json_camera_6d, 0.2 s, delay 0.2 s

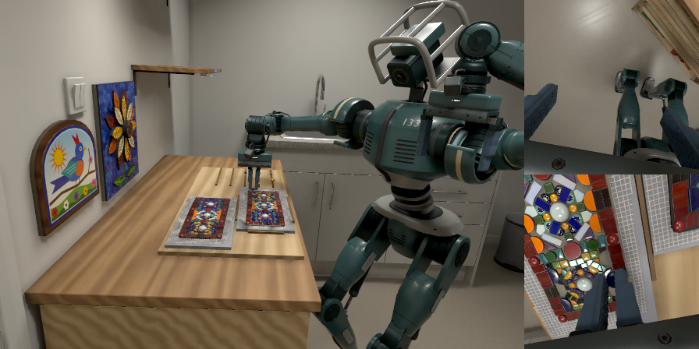R -30 39 1178, -6 95 30, -100 -5 -3, 9. L 364 -35 666, -5 95 29, -55 -27 79, 110. Base. Camera 449, 5 -95 -29
{"right": {"position": [-0.030, 0.039, 1.178], "rotation": [0.008, 0.303, -0.953, -0.998, -0.053, -0.025], "gripper": 0.009}, "left": {"position": [0.364, -0.035, 0.666], "rotation": [-0.835, 0.118, -0.537, -0.548, -0.273, 0.791], "gripper": 0.110}, "base": [0.000, 0.000, 0.000]}

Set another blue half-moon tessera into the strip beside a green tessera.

{"right": {"position": [-0.025, 0.044, 1.169], "rotation": [0.009, 0.300, -0.954, -0.998, -0.051, -0.026], "gripper": 0.000}, "left": {"position": [0.364, -0.035, 0.666], "rotation": [-0.835, 0.118, -0.537, -0.548, -0.273, 0.791], "gripper": 0.110}, "base": [0.000, 0.000, 0.000]}
